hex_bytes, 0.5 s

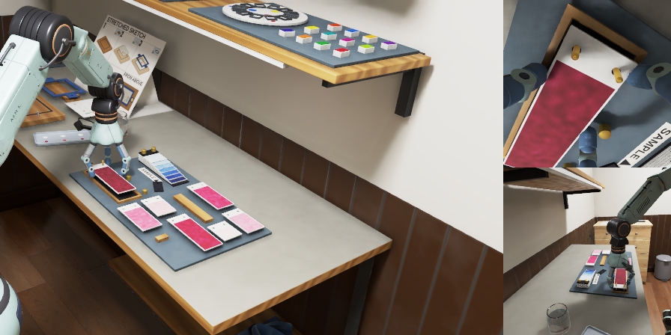R -332 800 1517, 1 100 -2, 76 0 64, 73, tips 0 -45 146, 38 23 146, -38 23 146. Base. Camera 833, 5 44 90, 99 -10 0

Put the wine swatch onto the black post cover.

8008007F88008008006458007A180384282B8077C0829807800800800
